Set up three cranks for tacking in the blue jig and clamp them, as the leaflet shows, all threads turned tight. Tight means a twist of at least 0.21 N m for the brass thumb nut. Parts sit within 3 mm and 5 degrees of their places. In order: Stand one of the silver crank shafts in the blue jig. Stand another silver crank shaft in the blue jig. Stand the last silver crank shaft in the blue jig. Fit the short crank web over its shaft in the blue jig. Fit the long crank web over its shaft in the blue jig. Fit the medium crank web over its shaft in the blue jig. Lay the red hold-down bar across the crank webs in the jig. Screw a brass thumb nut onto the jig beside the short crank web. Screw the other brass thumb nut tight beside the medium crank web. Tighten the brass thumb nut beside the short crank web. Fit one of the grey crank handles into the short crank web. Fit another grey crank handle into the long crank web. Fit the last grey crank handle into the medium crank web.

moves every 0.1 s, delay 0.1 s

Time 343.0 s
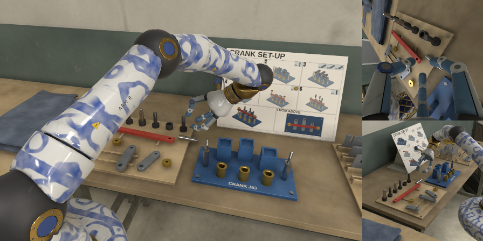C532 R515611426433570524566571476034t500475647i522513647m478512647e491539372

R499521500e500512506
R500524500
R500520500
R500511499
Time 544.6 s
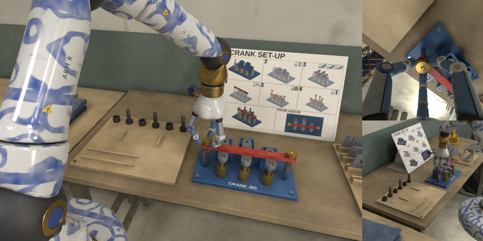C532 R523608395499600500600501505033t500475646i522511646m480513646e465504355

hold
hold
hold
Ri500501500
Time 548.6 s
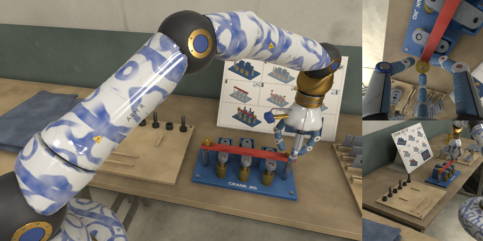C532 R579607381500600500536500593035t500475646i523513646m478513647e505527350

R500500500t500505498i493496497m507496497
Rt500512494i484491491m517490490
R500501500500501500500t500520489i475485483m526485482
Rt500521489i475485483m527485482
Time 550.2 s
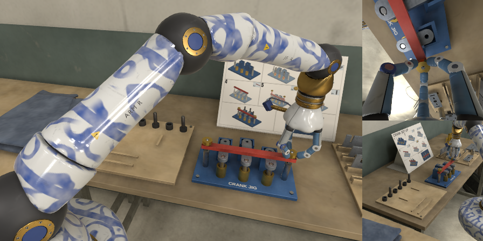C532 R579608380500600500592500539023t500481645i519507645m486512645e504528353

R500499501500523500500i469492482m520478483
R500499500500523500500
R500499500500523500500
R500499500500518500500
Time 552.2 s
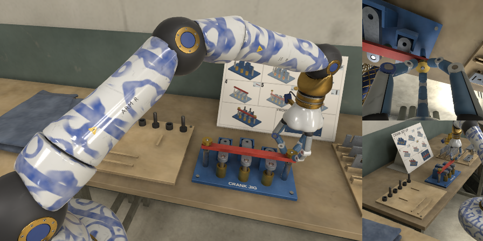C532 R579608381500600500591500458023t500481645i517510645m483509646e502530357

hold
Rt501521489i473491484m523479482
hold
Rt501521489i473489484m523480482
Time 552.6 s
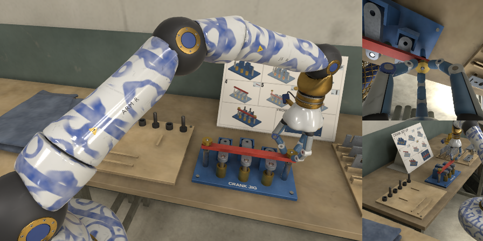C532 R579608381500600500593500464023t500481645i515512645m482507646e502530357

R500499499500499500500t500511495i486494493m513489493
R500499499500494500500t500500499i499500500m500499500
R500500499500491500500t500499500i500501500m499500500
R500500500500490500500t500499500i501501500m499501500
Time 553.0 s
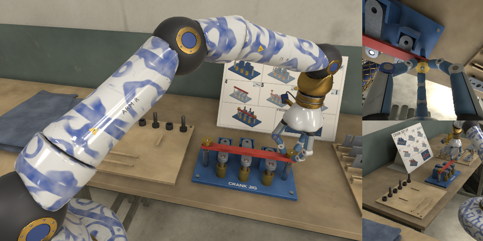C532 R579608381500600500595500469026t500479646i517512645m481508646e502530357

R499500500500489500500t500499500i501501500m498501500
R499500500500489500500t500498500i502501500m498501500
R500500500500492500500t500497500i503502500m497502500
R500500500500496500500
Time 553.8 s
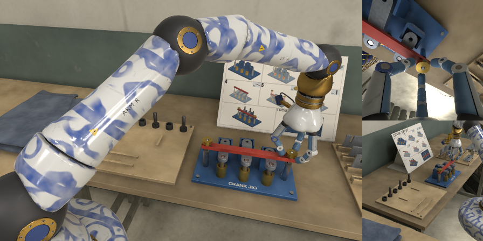C532 R579608381500600500599500487036t500474646i522515646m476511646e503529356

Ri502500501
Rm500501500
R500498500t500498500i502500500m499501500
R500490500
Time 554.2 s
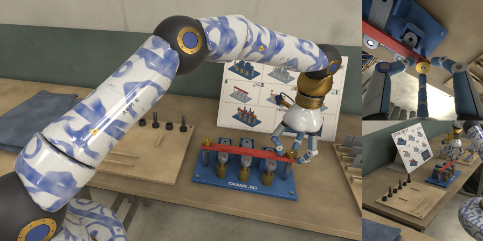C532 R579608381500600500599500487039t500473647i524514647m476514647e503530356

R498482502500499500500
R489479510500496500500
R478480520500490500500
R467486531500478500500
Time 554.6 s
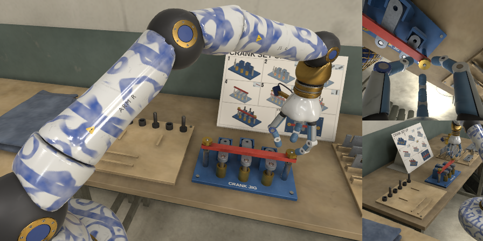C532 R576600384500600500600500491042t500471647i525514647m475514647e501527355

R459493538500466500500
R457497540500459501500
R459498538500456501500
R462500535500455501500
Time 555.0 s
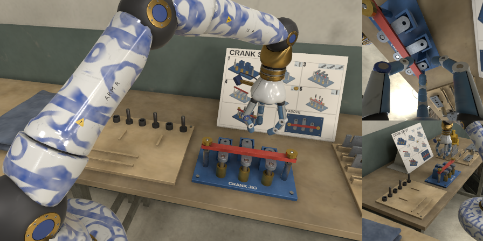C532 R558598399500600500591500541042t500471647i525514647m475514647e490519358

R464500534500455500500
R464500533500455500500
R465499533501455501500
R465499532500455501500
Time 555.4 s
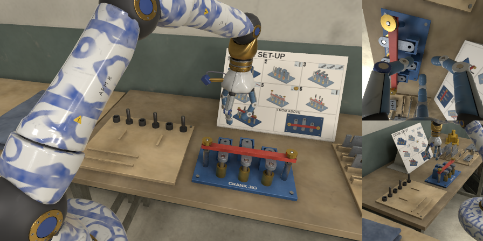C532 R542598413500600500545500589042t500471647i525514647m475514647e483516360

R465500533500455500500e488501509
R463500534500455500500
R462500536500455501500
R460504538500457501500
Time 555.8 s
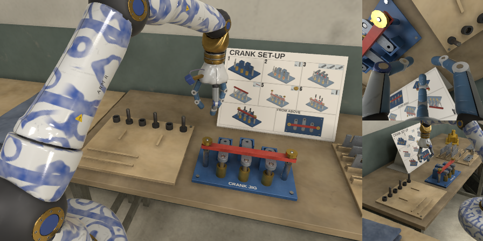C532 R526597427500600500479500598042t500471647i525514647m475514647e478516363

R459510538501460500500
R464520533501469500500
R474528524500479500500
R486526514500489500500
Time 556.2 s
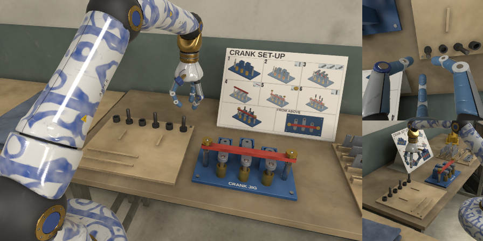C532 R509604441500600500433500574042t500471647i525514647m475514647e474521369

R495519504
R499510500
hold
R500500500
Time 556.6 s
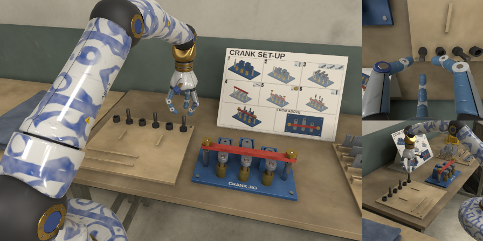C532 R507611443500600500428501570042t500471647i525514647m475514647e474525372

hold
hold
hold
hold
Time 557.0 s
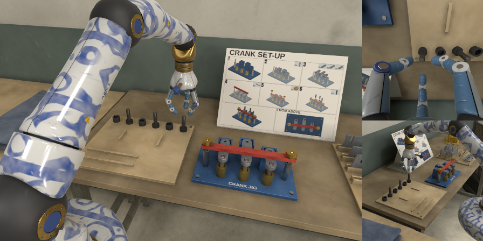C532 R507611443500600500429500570042t500471647i525514647m475514647e474525372

hold
hold
hold
hold
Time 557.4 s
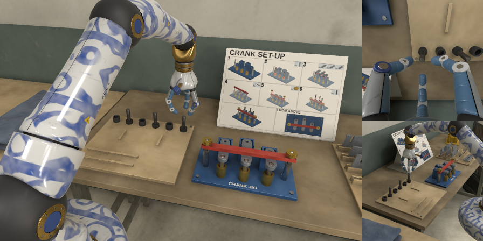C532 R507611443500600500429500570042t500471647i525514647m475514647e474525372

R500506498501499501500t500501500i499500500m501499500
R499512496501498501500t500507500i494497500m506496500
R499514496t500512500i490494500m511494500
R499514498t500512500i490494500m511494500
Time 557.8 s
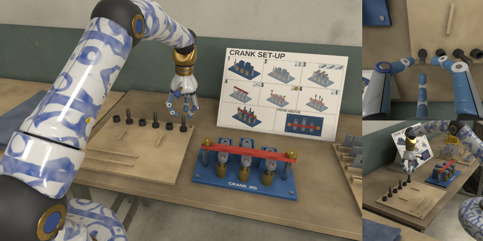C532 R507614442499600501427499569035t500475647i523513647m478512647e474524372

R500512499t500512500i489494500m511494500
R501508500t500503499i496498498m504498498
R500504500t500507497i491495496m509495495
Rt500511494i486492492m515492491
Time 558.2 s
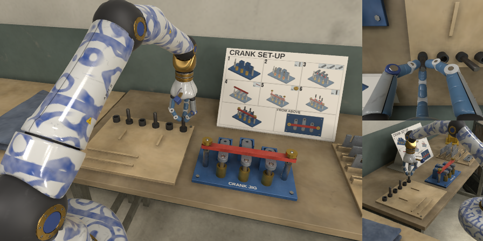C532 R507619442499600501427499569012t500486646i513507646m488507646e475526373

Rt500513494i484491491m517491491
hold
Rm515491491
hold
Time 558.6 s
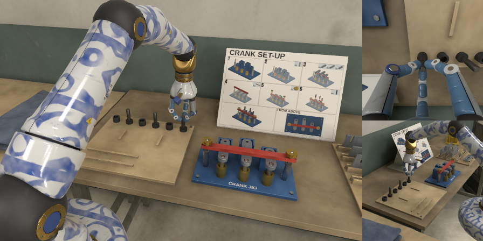C532 R506619442499600501427499569008t500488646i511506645m490506646e475526373

hold
R500490499
R501479499
R503467497
R508459494
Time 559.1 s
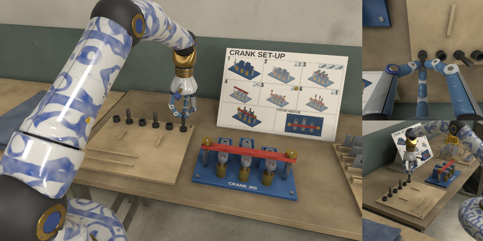C532 R507613442499600501427499569008t500488646i511506645m490506646e475524372

R519458482
R531463471
R540475463
R545488459
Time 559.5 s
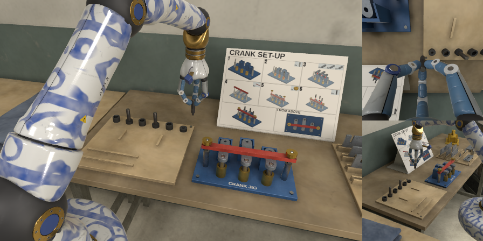C532 R517596433500600501427499569008t500488646i511506645m490506646e476517365

R547496457
R547499457
R547499457
R547500457e517502487
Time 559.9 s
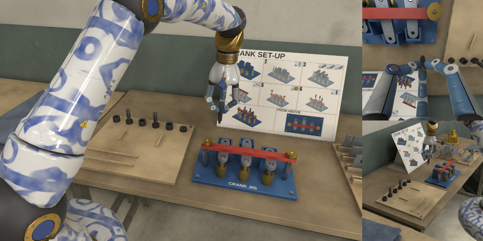C532 R538595415499600501427499569008t500488646i511506645m490506646e484514356

R547501457e518504488
R546501458499501499500e521507487
R542502461
R536505467
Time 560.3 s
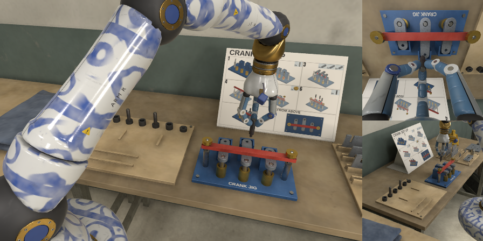C532 R558595398500600500428500569008t500488646i511506645m490506646e493515350

R524508478500500500500
R513510488
R505506495
hold
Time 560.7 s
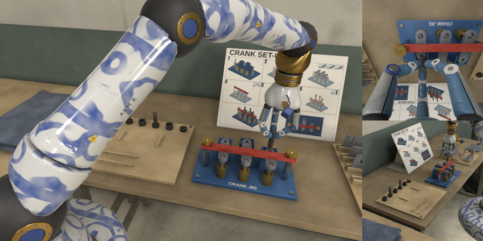C532 R568599390499600500428499569008t500488646i511506645m490506646e500519347

hold
hold
R501501502
R502501503
R502502502
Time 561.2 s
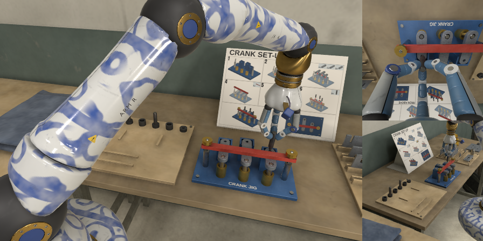C532 R568599390500600500428500569008t500488646i511506645m490506646e500520347

R501502501
R501502501
R500502501
R500508500
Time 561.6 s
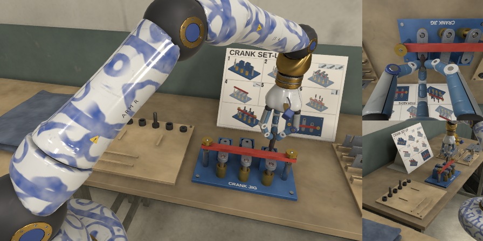C532 R569600390500600500428500569008t500488646i511506645m490506646e501521348

R500513500
R500510500
hold
hold
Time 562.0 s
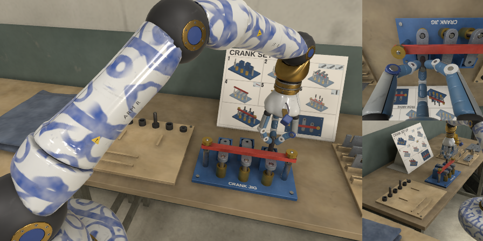C532 R569604391500600500428500569008t500488646i511506645m490506646e502522348

hold
Rt500506497i492496496m508496496
Rt500499500i499500500m501500500
Ri501500500m499500500
Rt500499500i501501500m499501500
Rt500498500i502501500m498501500
Rt500497500i502501500m498501500
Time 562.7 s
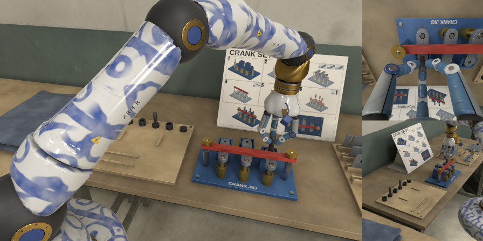C532 R569604391500600500428500569012t500486646i513507646m489506646e502522348

Rt500494500i505503500m494503500
Ri504502500m495503500
hold
R500498500t500497501i502502501m496502501
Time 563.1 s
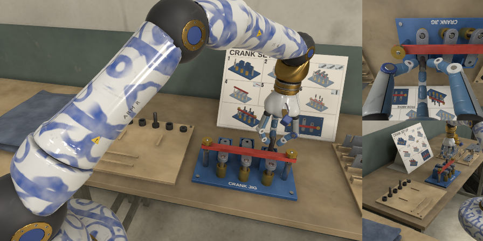C532 R569604391500600500428500569022t500480646i517509646m484509646e502522348

R500491500t500492501i507505501m493505501
R499483500t500492500m493505500
R494478503i506503500
R487478509
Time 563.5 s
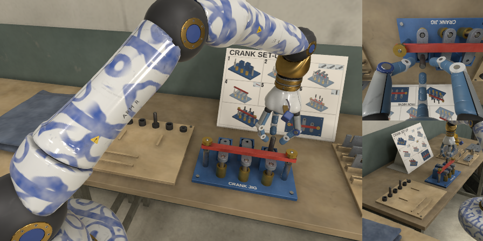C532 R569600391500600500428500569036t500473647i522513647m478513647e501521348

R473482520
R460488528m499500500
R454493533
R453497534
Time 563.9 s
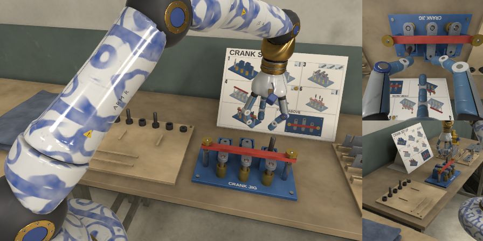C532 R557593398500600500428500569041t500471646i525514647m475515646e494515349

R453500535
R452500535
R452500534
R453500534500500500500
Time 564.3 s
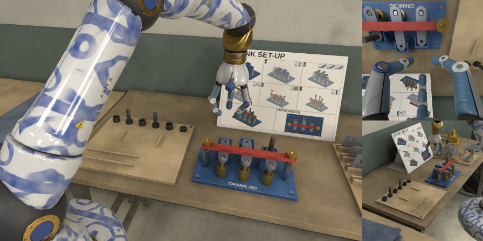C532 R537592412500600500428500569042t500471646i525514647m475514646e483511353

R453500534
R452499534
R452499534
R453500534
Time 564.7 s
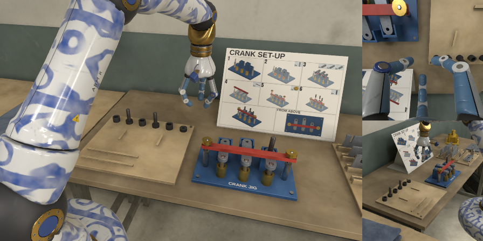C532 R515592426500600500428500569042t500471646i525514647m475514646e475510358

R454502534
R454505534
R455514532
R460524529e483516522
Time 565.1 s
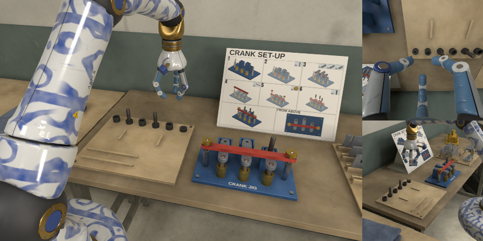C532 R495593440500600500428500569042t500471646i525514647m475514646e467514365

R472532521
R484535512
R493529504
R498519501
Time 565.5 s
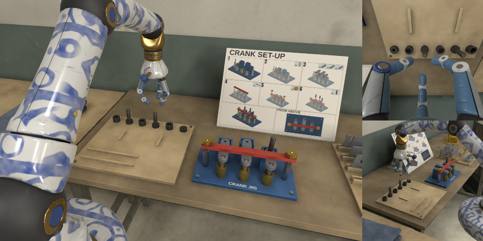C532 R481606449500600500428500569042t500471646i525514647m475514646e462521373

R500509500
R501503500
hold
hold
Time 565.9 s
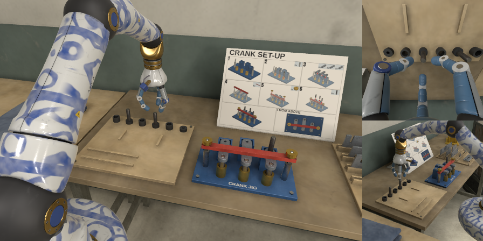C532 R481611449500600500428500569042t500471646i525514647m475514646e462522374

R499508498t500502500i497499500m502499500
R498517496t500508500i493496500m507496500
R498518497500499499500t500511500i490494500m510494500
R499514499t500511500i489494500m510494500
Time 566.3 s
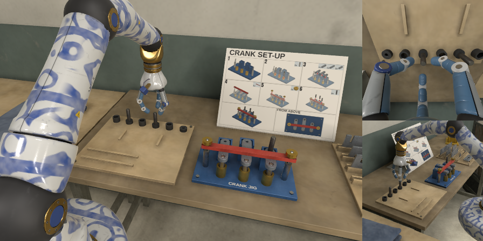C532 R480615449500600500428500569037t500474646i523513647m477513646e462523375

R500508500500500500500t500511500i489494500m510494500
Rt500502499i496498498m503498498
Rt500507497i491495495m509495495
Rt500511495i486492492m514492492
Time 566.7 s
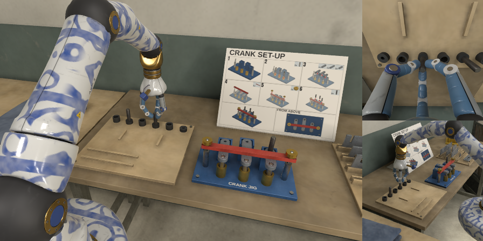C532 R480619449500600500428500569012t500486646i512507647m487507647e462524376

Rt500513494i485491491m516491491
Rm515492492
hold
hold
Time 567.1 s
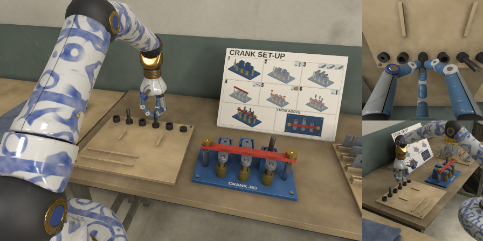C532 R480619449500600500428500569008t500488646i510506645m489506645e462524376

R500491500
R500480499
R502469498
R507463495
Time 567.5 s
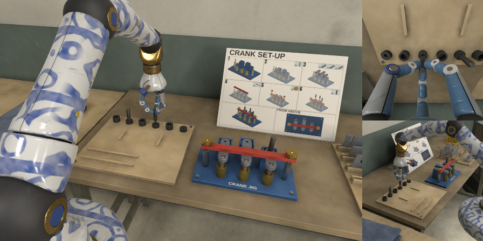C532 R480613448500600500428500569008t500488646i510506645m489506645e462522374

R518460487
R530461479
R541472471
R547486467
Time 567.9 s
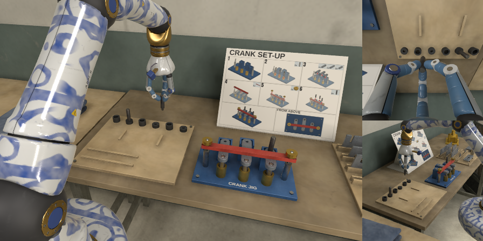C532 R490597442500600501428500569008t500488646i510506645m489506645e464515368

R549495466
R550498465
R550499465
R550500465
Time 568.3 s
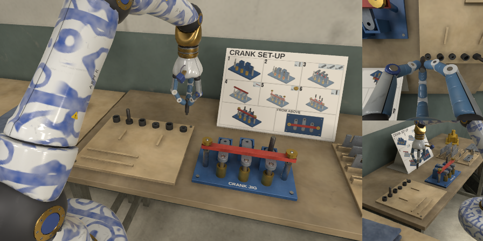C532 R512595428500600500428500569008t500488646i510506645m489506645e472511360

R549500465500501500500
R549500465
R550500465
R549501466499500500500
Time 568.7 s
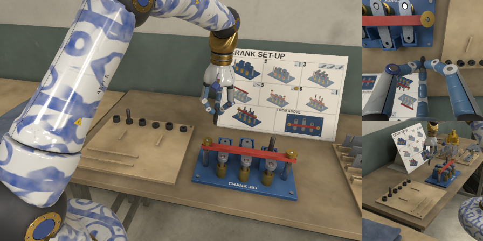C532 R534595414500600501428499570008t500488646i510506645m489506645e482510354

R544503469i485493491m514491491
R537505474
R525508482
R513509491
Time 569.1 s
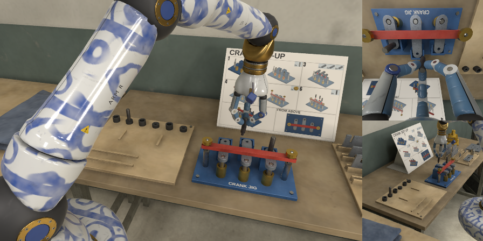C532 R552596402499600500428500570008t500488646i510506645m489506645e491514351

R505506497
R501502499
hold
hold
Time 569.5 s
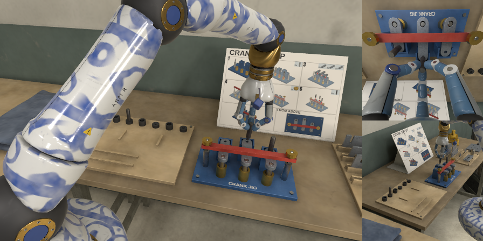C532 R554599400500600500428500570008t500488646i510506645m489506645e493515350

R500501502
R500502503
R501502503
R501502502
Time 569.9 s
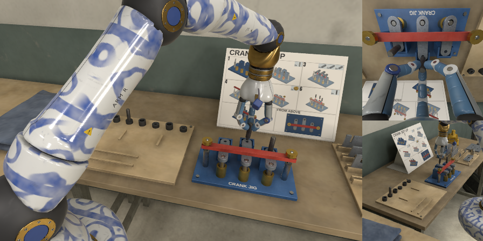C532 R554600401500600500428500570008t500488646i510506645m489506645e494516351

R500502501
R500503501
R500508500
R500512500
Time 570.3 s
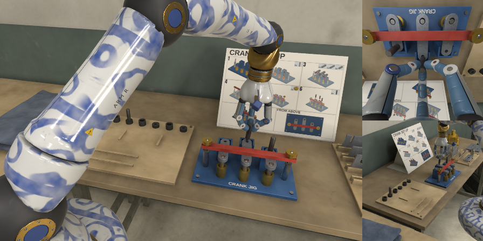C532 R555601402500600500428500570008t500488646i510506645m489506645e494517351

R499509500
hold
hold
hold
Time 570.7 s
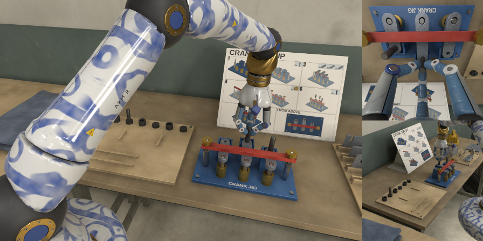C532 R554604402500600500428500570008t500488645i510506645m489506645e494517352

hold
Rt500506497i493496496m508495496
Rt500501500i499500500m501500500
Rt500499500i501500500m499500500
R500501500t500498500i501501500m499501500
Rt500498499i501501499m498501499
Rt500497500i502501500
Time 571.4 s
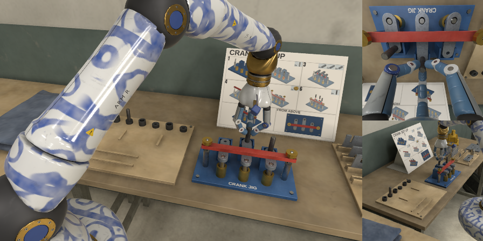C532 R554604402500600500428500570012t500486646i512507646m487507646e494517352

Rt500495500i505503500m495502500
Rt500495501i505503501m496502501
R500498500
R500490500t500493501i507504501m493504501
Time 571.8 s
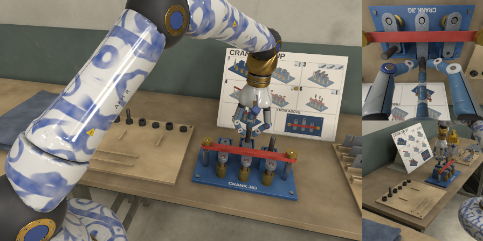C532 R554604402500600500428500570021t500481646i516509646m484509646e494517352

R499482500t500491500i508505500m492505500
R492477504i507504500m493504500
R483477510t500496500e485491502
R468482519
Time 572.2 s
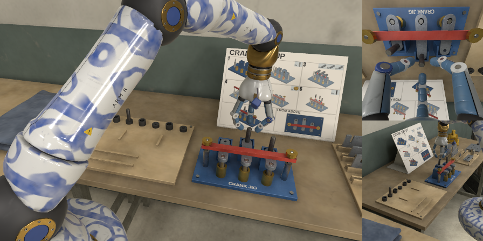C532 R553598402500600500428500570038t500472646i523514646m477513646e493515351

R454489528
R448495531
R447498531
R447499531
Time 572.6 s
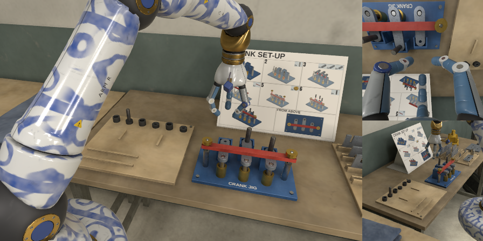C532 R535592412500600500428500570042t500471647i525515647m475514646e482510353

R446500531
R447500532
R447500531
R447500531
